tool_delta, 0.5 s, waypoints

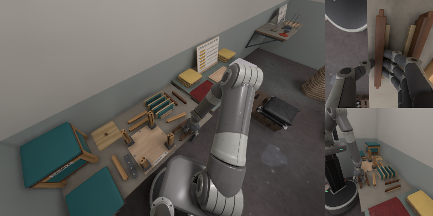R 240 928 411, 0 100 0, -65 0 76, 18, tips 0 -22 175, 30 19 177, 0 20 177, -30 19 177. Base. Head 19 55. Camera 962, 0 81 58, 100 0 0

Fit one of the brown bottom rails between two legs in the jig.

R500500495500500500483t500527488i500485495m500486495r500484495 B500500500
